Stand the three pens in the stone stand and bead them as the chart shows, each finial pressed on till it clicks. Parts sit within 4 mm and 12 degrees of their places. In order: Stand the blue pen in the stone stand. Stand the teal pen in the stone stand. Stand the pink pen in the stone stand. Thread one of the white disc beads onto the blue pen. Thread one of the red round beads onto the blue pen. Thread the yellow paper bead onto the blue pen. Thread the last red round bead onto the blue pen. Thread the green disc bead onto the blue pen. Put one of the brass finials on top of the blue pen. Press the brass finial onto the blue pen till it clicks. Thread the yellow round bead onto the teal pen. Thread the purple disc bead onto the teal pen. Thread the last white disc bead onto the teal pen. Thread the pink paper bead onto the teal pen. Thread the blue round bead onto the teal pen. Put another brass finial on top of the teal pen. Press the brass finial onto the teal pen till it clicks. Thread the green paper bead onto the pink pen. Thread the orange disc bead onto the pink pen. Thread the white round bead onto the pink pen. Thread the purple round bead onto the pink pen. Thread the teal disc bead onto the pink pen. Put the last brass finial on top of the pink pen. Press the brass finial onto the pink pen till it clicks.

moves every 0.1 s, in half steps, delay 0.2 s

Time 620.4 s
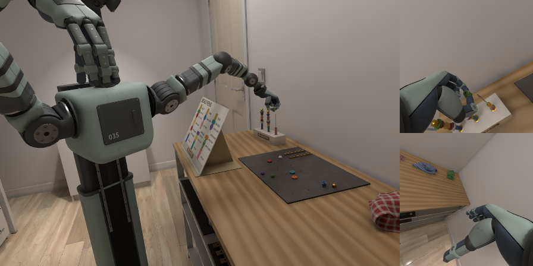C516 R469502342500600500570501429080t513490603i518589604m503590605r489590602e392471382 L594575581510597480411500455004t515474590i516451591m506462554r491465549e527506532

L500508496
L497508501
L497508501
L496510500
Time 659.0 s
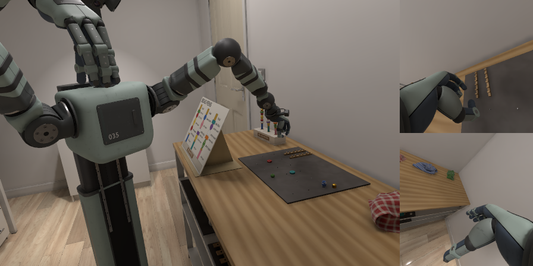C516 R469502342500600501570501429080t513490603i518589604m503590605r489590602e392470382 L588591518506599492433498426016t514480590i514441591m505463562r491466555e527497471

L486538398503482503500e472538431
L487540407504482502500
L487544420504484502500
L492544444503490503500
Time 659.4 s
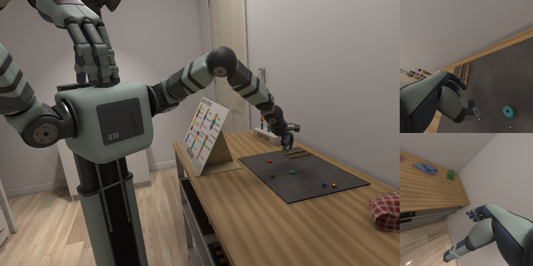C516 R468502342500600501570501429080t513490603i518589604m503590605r489590602e392470382 L585599496505600495443499418016t514480590i514441591m505463562r491466555e521503455

L495538472
L499526493
L498512499498500499500
hold
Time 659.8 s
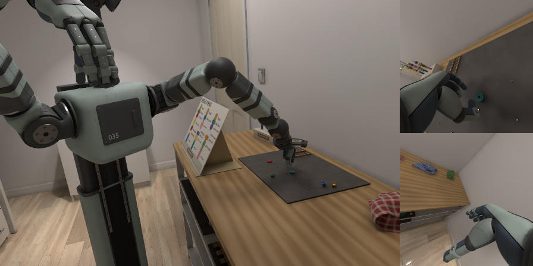C516 R468502341500600501570501429080t513490603i518589604m503590605r489590602e392470382 L584608485504600498449500414016t514480590i514441591m505463562r491466555e519511449

hold
hold
L499498502
hold
L500498504
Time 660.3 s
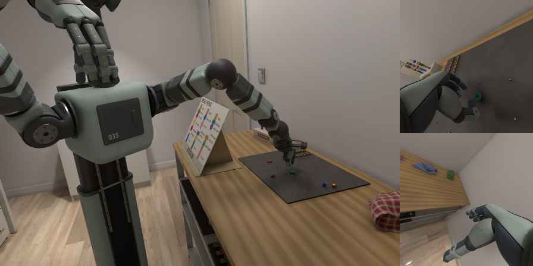C516 R468502341500600501570501429080t513490603i518589604m503590605r489590602e392470382 L584609485504600497449500414016t514480590i514441591m505463562r491466555e519512449

hold
hold
hold
L501510498
L504522495
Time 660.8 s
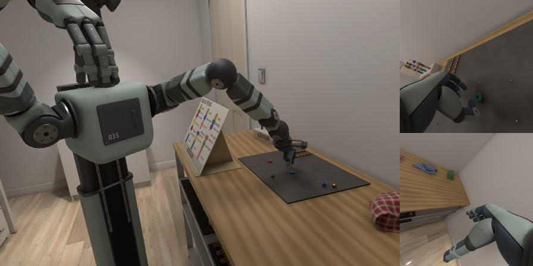C516 R468502342500600501570501429080t513490603i518589604m503590605r489590602e392470382 L584609486504600497449500414016t514480590i514441591m505463562r491466555e520512449

L503524497
L501522498
L498520499
L497514501
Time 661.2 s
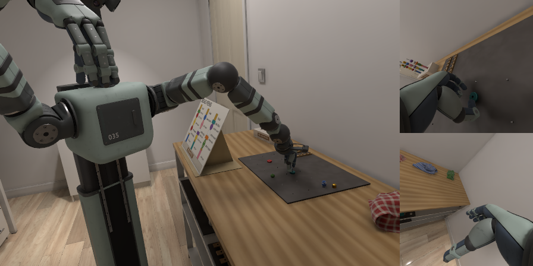C516 R468502341500600501570501429080t513490603i518589604m503590605r489590602e392470382 L585612485504600497449500414016t514480590i514441591m505463562r491466555e521515449

L497508501
hold
L499498502
hold
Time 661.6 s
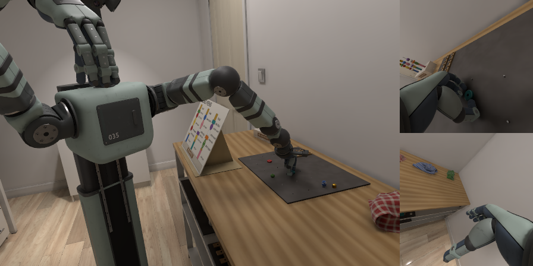C516 R468502342500600501570501429080t513490603i518589604m503590605r489590602e392470382 L585616485504600497449500414016t514480590i514441591m505463562r491466555e522518449

Lt501498500i500501500
Lt501495500i500504500
hold
Li500504500
Lt500498500i501504500
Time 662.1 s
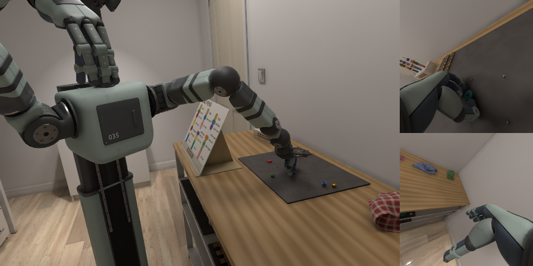C516 R468502341500600501570501429080t513490603i518589604m503590605r489590602e392470382 L585616485504600497449500414013t514479590i514442591m505463562r491466555e522518449

Li501504500
Lt499502500i500501500
Lt500499499i500502499m500500498r500500498
Lt500498498m500500497
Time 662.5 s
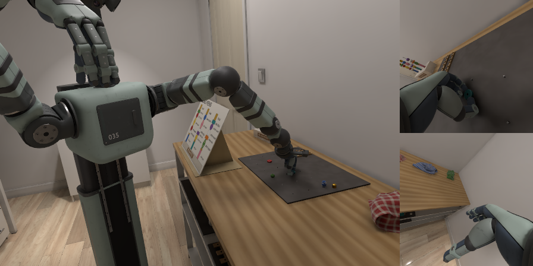C516 R468502341500600501570501429080t513490603i518589604m503590605r489590602e392470382 L585616485504600497449500414008t515476591i515446592m505463562r491466555e522518449

Lt501495498i501504498r500500498
Lm500500497r500500498
Lr500500498
Li500504499m500500497r500500498
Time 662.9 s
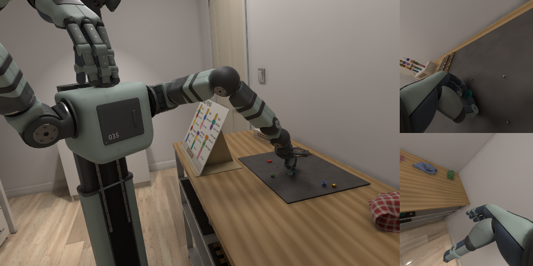C516 R468502341500600501570501429080t513490603i518589604m503590605r489590602e392470382 L585616485504600497449500414008t515475590i515447591m505463560r491466553e522518449

Lr500500498
L497492501m500500498r500500498
L497482501
L498464504
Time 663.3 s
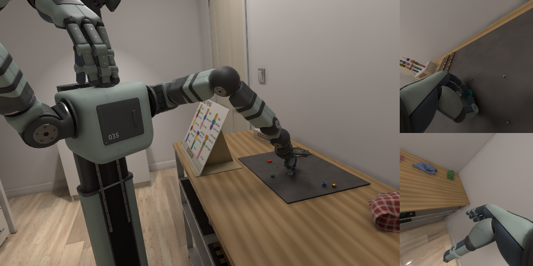C516 R468502341500600501570501429080t513490603i518589604m503590605r489590602e392470382 L585616485504600497449500414008t515475590i515447591m505463556r491466551e522518449

L500450511t500496499i501505498m500500499r500499499
L504440537501506498500
L506440566501512498500
L506448590500516500500e513468534
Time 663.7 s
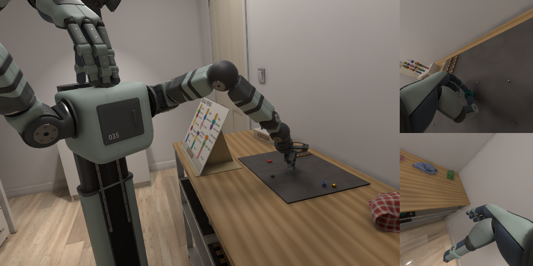C516 R468502341500600501570501429080t513490603i518589604m503590605r489590602e392470382 L586608487504600497448500414008t515475590i515447592m505463555r491465549e520510451

L507454602500516500500
L507458602500516500500
L507458602500518500500
L507458604500518500500
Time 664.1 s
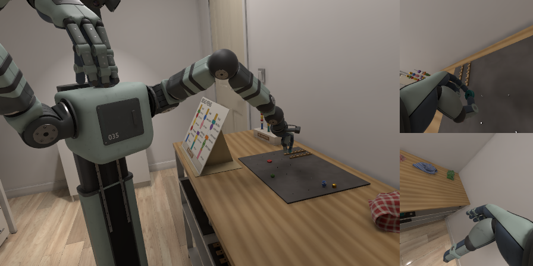C516 R468502342500600501570501429080t513490603i518589604m503590605r489590602e392470382 L587598503504600497440500420008t515475590i515448592m505463555r491465549e523504457

L506456601501518498500
L507456604501518498500
L506456601501516498500
L506456601500516500500e515490581
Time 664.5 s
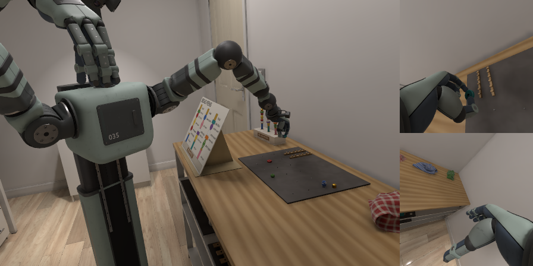C516 R468502342500600501570501429080t513490603i518589604m503590605r489590602e392470382 L589589528504600496429500430008t515475590i515448592m505463555r491465549e529497477

L506456601500518500500
L506458601501518498500
L506460601501518498500
L506466605500518500500
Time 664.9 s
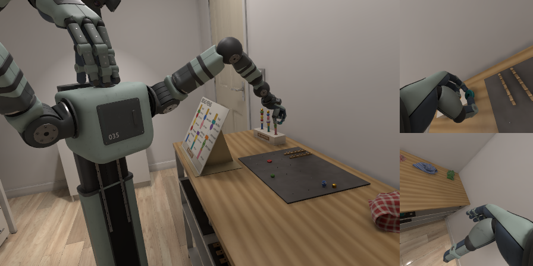C516 R469502342500600501570501429080t513490603i518589604m503590605r489590602e392470382 L590581547503600496421500438008t515475590i515448592m505463555r491465549e531495490

L504472605500516500500
L504484596501514498500
L504494580501512498500
L501508553500508500500
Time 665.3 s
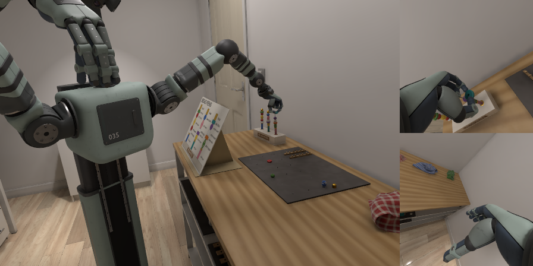C516 R469502342500600501570501429080t513490603i518589604m503590605r489590602e392470382 L592574570502600496414500449008t515475590i515448592m505463555r491465549e530497512

L498516525500504500500
L499512508501502498500
hold
hold
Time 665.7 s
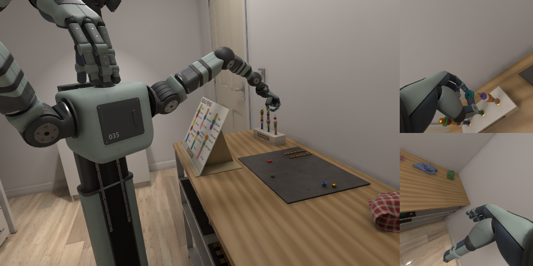C516 R469502342500600501570501429080t513490603i518589604m503590605r489590602e392471382 L593576582502600495411500455008t515475590i515448592m505463555r491465549e529503526

hold
hold
hold
L496498498
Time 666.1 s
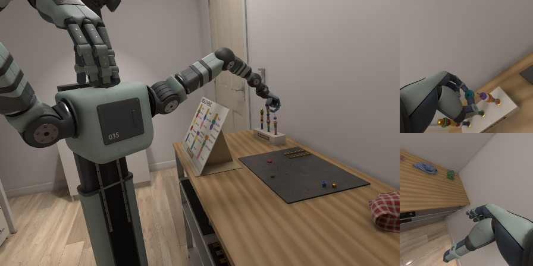C516 R468502342500600501570501429080t513490603i518589604m503590605r489590602e392471382 L593577582503600496411500455008t515475590i515448592m505463555r491465549e529503526

L495496498
hold
hold
hold
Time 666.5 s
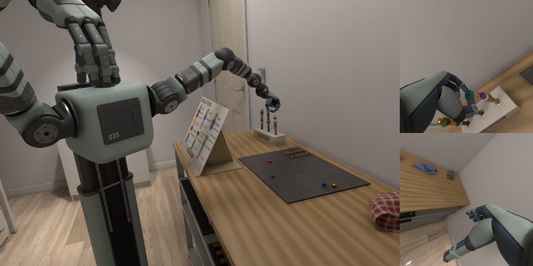C516 R469502342500600501570501429080t513490603i518589604m503590605r489590602e392471382 L593577582503600496411500455008t515475590i515448592m505463555r491465549e529503526

L500500491497500503500
L501500483494500504500
L502502486494500504500
L500506489
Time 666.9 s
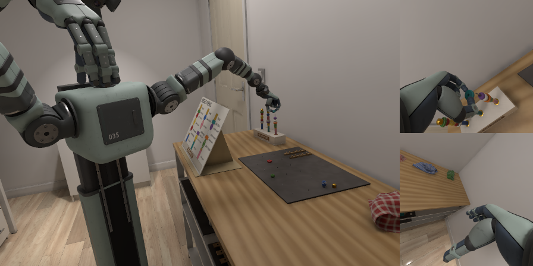C516 R469502342500600501570501429080t513490603i518589604m503590605r489590602e392471382 L593577580501600494411499455008t515475590i515448592m505463555r491465549e529503526

L498508495497500501500
L498506499
L497506501
L497508501
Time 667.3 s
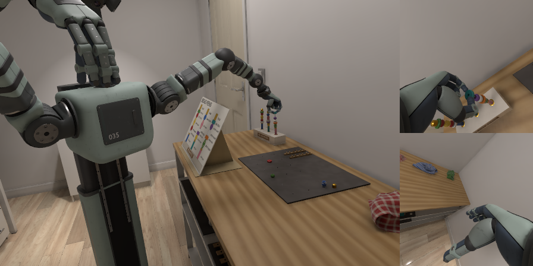C516 R469502342500600501570501429080t513490603i518589604m503590605r489590602e392471382 L594578578500600491411496455008t515475590i515448592m505463555r491465549e529503526

L497514501
L497518501
L496512498
L496502498
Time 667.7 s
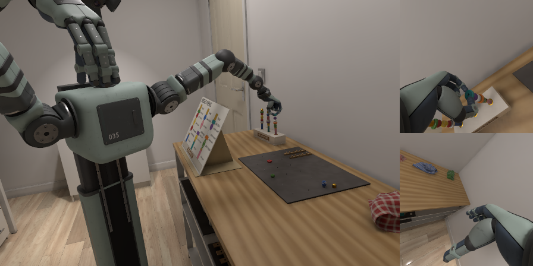C516 R469502342500600501570501429080t513490603i518589604m503590605r489590602e392471382 L594581579500600491411496455008t515475590i515448592m505463555r491465549e529505526

hold
hold
hold
Lt500498500i500502499
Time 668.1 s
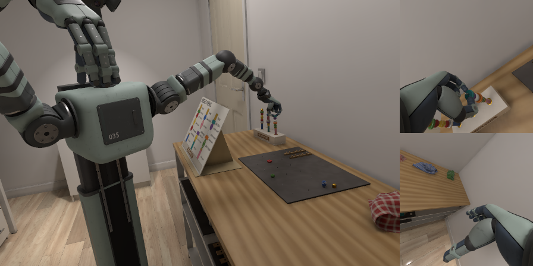C516 R469502342500600501570501429080t513490603i518589604m503590605r489590602e392471382 L594582579500600491411496455008t515475590i515448592m505463555r491465549e529505527

Lt500501500i500501500
Li500499500
Lt500501500
Lt500501500i500498500
Lt500502500i500498500
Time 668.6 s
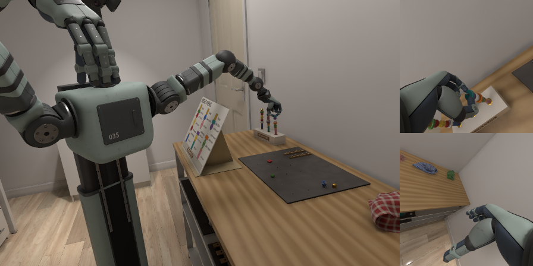C516 R469502342500600501570501429080t513490603i518589604m503590605r489590602e392471382 L594582579500600491411496455009t515476590i515447592m505463555r491465549e529505527

Lt500504500i500496500
Lt499503500i499496500m500500503r500501503
Lm500500505r500501504
Lm500500505r500501505
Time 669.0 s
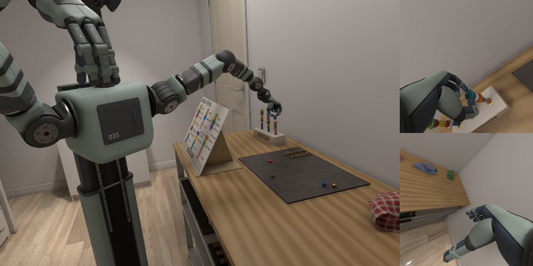C516 R469502342500600501570501429080t513490603i518589604m503590605r489590602e392471382 L594582579500600491411496455012t515478590i515444592m505463555r491465549e529505527

Lm500500504
Lm500500503r500500502
L497484501r500500501
L497460501r500500501
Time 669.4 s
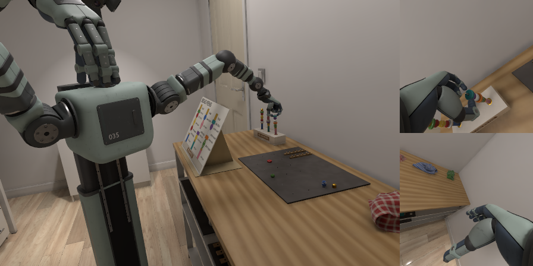C516 R469502342500600501570501429080t513490603i518589604m503590605r489590602e392471382 L594582579500600491411496455015t514480590i514442592m505463561r491466554e529505526

L500452476
L504466436501500498500
L509486406501498498500
L511506391
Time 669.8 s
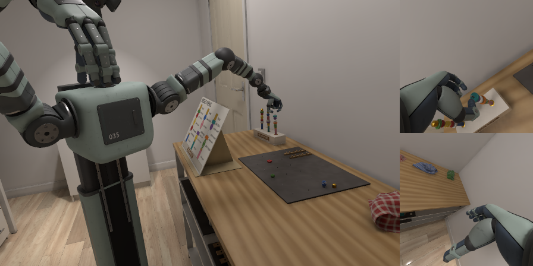C516 R469502342500600500570501429080t513490603i518589604m503590605r489590602e392471382 L594576577500600491411496455015t514480590i514441592m505463562r491466555e529502524

L510518388e513492405
L510524393500498500500
L510526393
L508526392
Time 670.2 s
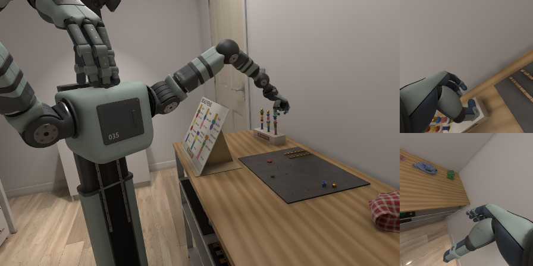C516 R469502341499600501570501429080t513490603i518589604m503590605r489590602e392470382 L597577552501600492411497454015t514480590i514441592m505463562r491466555e532496500

L509526390
L509524390501498498500
L509524390
L511526391
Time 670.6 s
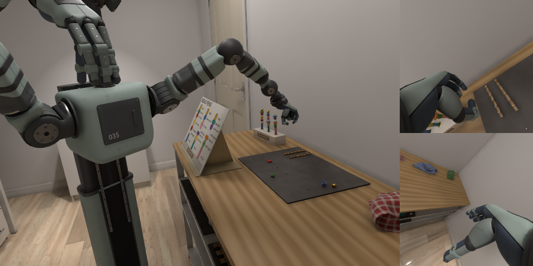C516 R469502342500600500570501429080t513490603i518589604m503590605r489590602e392470382 L600582532501600492411498454015t514480590i514441592m505463562r491466555e531497488

L510526393
L510526393
L509526390500498500500e483530434
L509526390
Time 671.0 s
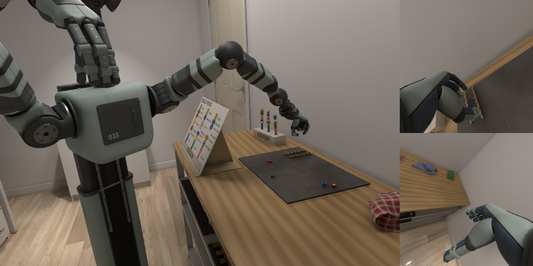C516 R469502342499600501570501429080t513490603i518589604m503590605r489590602e392470382 L603589505502600493412499453015t514480590i514441592m505463562r491466555e528501469

L509526390
L510524393501498498500
L510526393
L510526393
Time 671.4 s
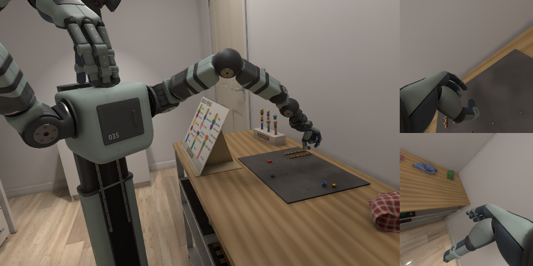C516 R468502341500600501570501429080t513490603i518589604m503590605r489590602e392470382 L606594482503600493412499452015t514480590i514441592m505463562r491466555e525508458

L509528401
L507536411
L504540436
L501536468501500498500
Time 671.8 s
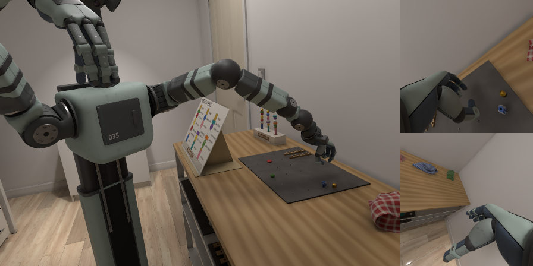C516 R468502341500600501570501429080t513490603i518589604m503590605r489590602e392470382 L608600462503600494413500451015t514480590i514441592m505463562r491466555e523514452

L500524491
R497498503 L498510499500500500500
hold
hold
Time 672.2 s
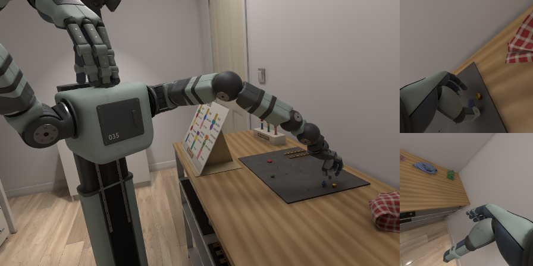C516 R468502341500600501570501429080t513490603i518589604m503590605r489590602e392470382 L609607453504600494413501451015t514480590i514441592m505463562r491466555e523522450

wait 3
L499498502
hold
L498498504
hold
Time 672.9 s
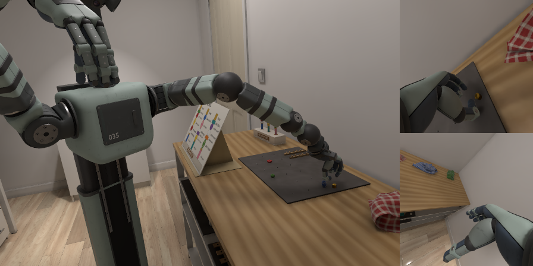C516 R468502341500600501570501429080t513490603i518589604m503590605r489590602e392470382 L609608453504600494413500451015t514480590i514441592m505463562r491466555e524522451

hold
L502510496t500498500i500502500
L503522493t500499500
L502526495t500496499i501504498m500500499r500500499
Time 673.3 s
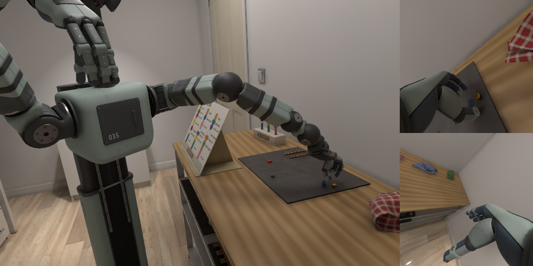C516 R468502341500600501570501429080t513490603i518589604m503590605r489590602e392470382 L609608453504600494413500451015t514480590i514441592m505463562r491466555e524522451

L501524498t500498500i500502500m500500501r500500501
L500520500t500499500i500502500m500500501r501500500
L497516501t500501501i500500501r500500501
Lt500501500i500501500
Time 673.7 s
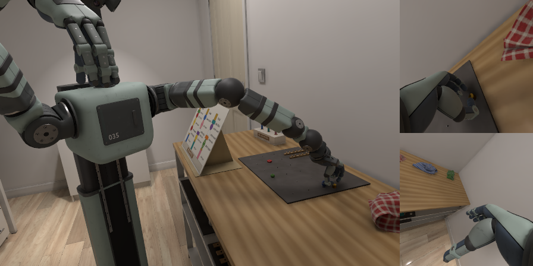C516 R468502341500600501570501429080t513490603i518589604m503590605r489590602e392470382 L610613452504600494413500451010t514477590i515445591m505463562r491466555e525527451

Lt500499500i500499500
Lt500499500i500499500
Li500499500
Lt500499500i500502500
Lt500495500i500505500
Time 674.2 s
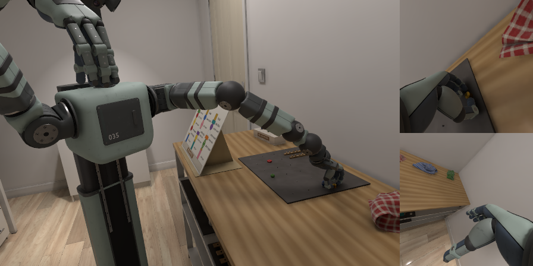C516 R468502341500600501570501429080t513490603i518589604m503590605r489590602e392470382 L610615452504600494413500451011t514477591i515444592m505463563r491466556e525529452

hold
Li501505500
Li501505500
Lt500502500i500502500
Lt500501498i500502498m500500499r500500499
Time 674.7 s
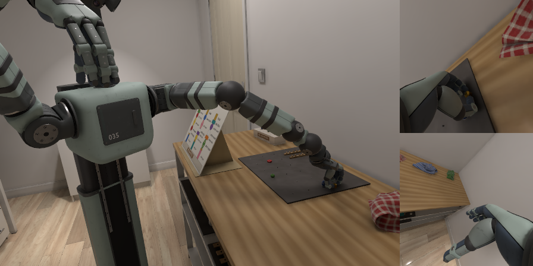C516 R468502341500600501570501429080t513490603i518589604m503590605r489590602e392470382 L610615452504600494413500451004t514473591i515449592m505463563r491466556e525529452

Lt501498498i501503498m500500497r500500497
hold
Lt501496499i501503499m500500497
Li500503499m500500497r500500498
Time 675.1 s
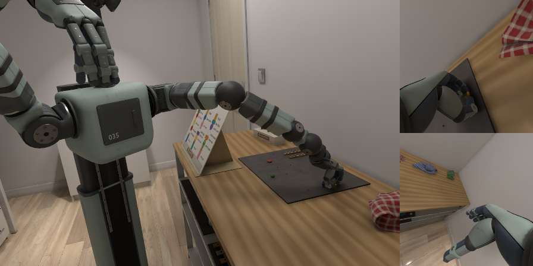C516 R468502341500600501570501429080t513490603i518589604m503590605r489590602e392470382 L610615452504600494413500451004t514474590i515451591m505463561r491466555e525529452

Lt500496499r500500498
Li500504499m500500497r500500498
Lr500500498
L497490501t501496499m500500498r500500498
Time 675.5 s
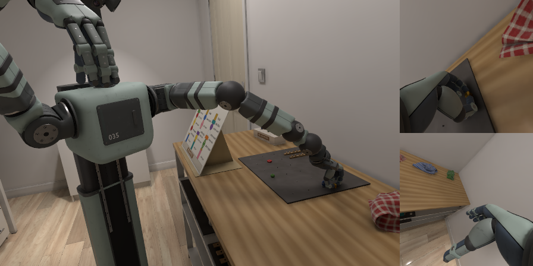C516 R468502341500600501570501429080t513490603i518589604m503590605r489590602e392470382 L610615452504600494413500451003t515473590i516451592m505463558r492466552e525529452

L497480501
L498462504
L496448514i501504498m500499499r500499499
L493444545e493454501
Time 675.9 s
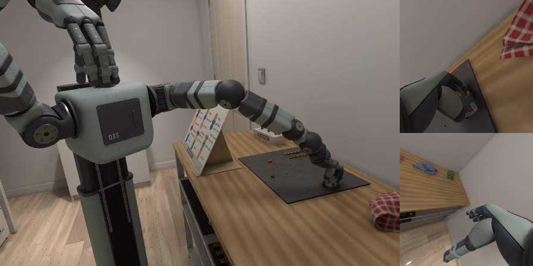C516 R468502341500600501570501429080t513490603i518589604m503590605r489590602e392470382 L610613452504600494413500451003t515473590i515451592m505463555r492466550e525528452

L489448578
L487456599
L485464609
L484468611500502500500
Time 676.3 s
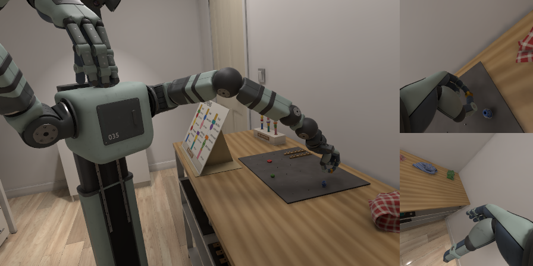C516 R468502341500600501570501429080t513490603i518589604m503590605r489590602e392470382 L609603460504600494413501451003t515473590i516451592m505462554r492465549e524517452

L484468611
L485466609
L485466609e515476544
L484466611500502500500
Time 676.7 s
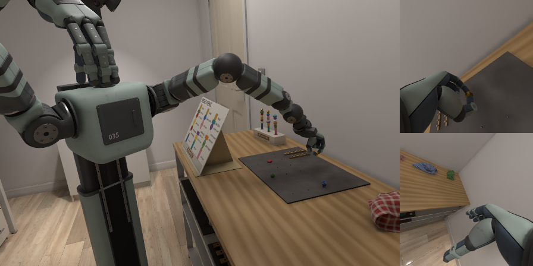C516 R468502342500600501570501429080t513490603i518589604m503590605r489590602e392470382 L606596484504600494412500452003t515473590i516451592m505462554r492465549e526507460

L484468611
L484468611
L484466611
L485466609500502500500
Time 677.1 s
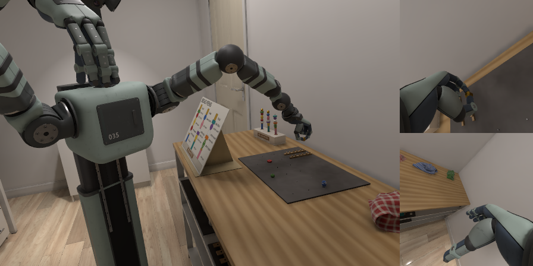C516 R468502342500600501570501429080t513490603i518589604m503590605r489590602e392470382 L603589507503600494412500453003t515473590i516451592m505462554r492465549e529501471

L485466609501502498500
L485468609e509494569
L483468608e505498572
L483468608500502500500e502500580
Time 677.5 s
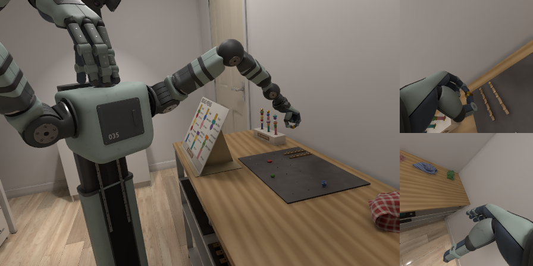C516 R468502342500600501570501429080t513490603i518589604m503590605r489590602e392470382 L599582534503600494411500454003t515473590i516451592m505462554r492465549e532497490

L483468608
L484470611
L482474610
L482484604
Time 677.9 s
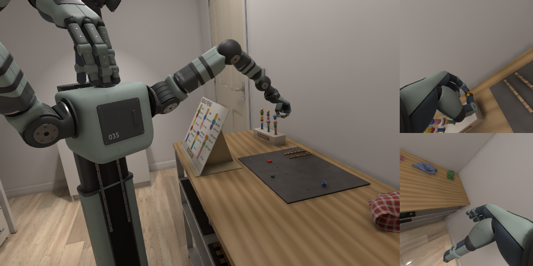C516 R469502342500600501570501429080t513490603i518589604m503590605r489590602e392470382 L597577555503600494411500454003t515473590i516451592m505462554r492465549e532497503

L484494589501502498500
L489504561
L494512532
L496508514
